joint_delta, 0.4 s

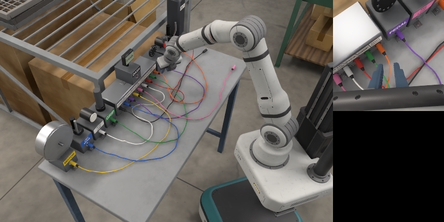R joints 59 27 102 -18 28 35, 350 -543 934, 8 -42 -90, -98 -18 0, 22. Torso joints 431. Base. Camera 711 588 1956, -21 -63 -75, -95 31 0

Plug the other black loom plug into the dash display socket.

R562517469441547647500 B500500500
